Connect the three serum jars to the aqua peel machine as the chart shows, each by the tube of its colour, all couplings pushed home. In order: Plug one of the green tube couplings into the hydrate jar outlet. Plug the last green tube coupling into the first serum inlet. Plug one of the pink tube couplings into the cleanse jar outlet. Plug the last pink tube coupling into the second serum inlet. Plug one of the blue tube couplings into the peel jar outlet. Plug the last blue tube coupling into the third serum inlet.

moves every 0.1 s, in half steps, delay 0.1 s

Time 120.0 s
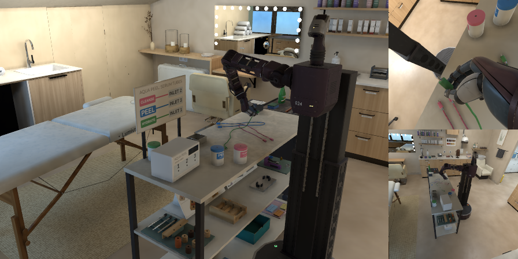C521 R586664749579562504458558430008t513530604i519553605m505549605r491535547l482535543e549575721

R403472447519550537500
R418476454516544532500
R438482466511532523500
R460488477507522516500
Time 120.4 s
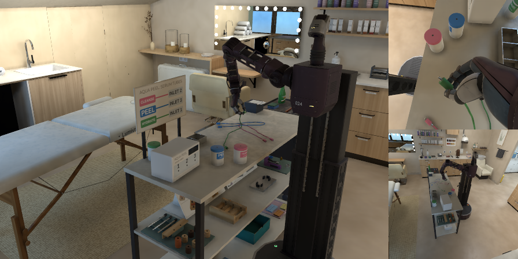C521 R567660739561578490427552455008t513530604i519553605m505549605r491535547l482535543e551561716

R481494486
R493498494502504502500
hold
R500498498
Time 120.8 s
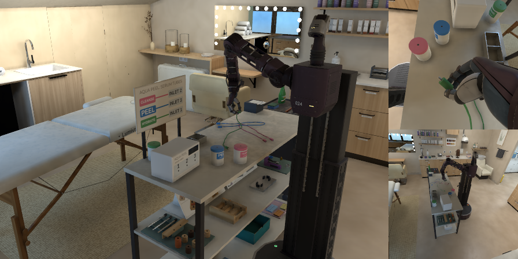C521 R563659737557581488422549462008t513530604i519553605m505549605r491535547l482535543e551559715

hold
hold
R491494494498496508500
R477486491499492514500
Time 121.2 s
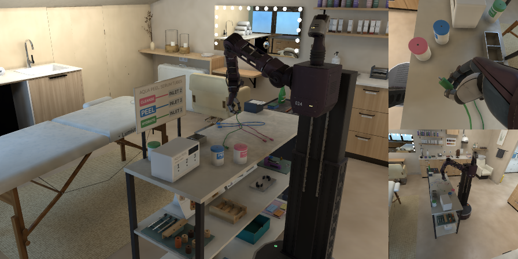C521 R563658737556582488421548461008t513530604i519553605m505549605r491535547l482535543e552559715

R456474486497486526500e509476494
R438464483494480536500
R423458479492474545500
R415454476493472550500
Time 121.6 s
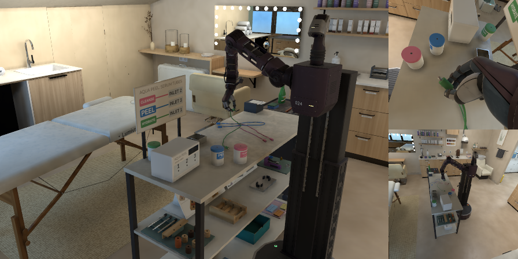C521 R551653734538592491419528449008t513530604i519553605m505549605r491535547l482535543e555553714

R411452477493470552500
R413450477491470551500
R411452477491470551500
R411454477491472553500
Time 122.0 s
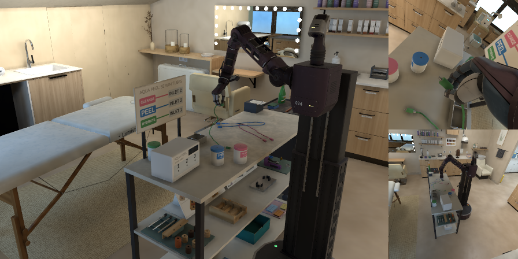C521 R532643730506599490426498432008t513530604i519553605m505549605r491535547l482535543e562548717

R411454477491472553500
R412454479491472551500
R410454479493470552500
R412456479493470552500
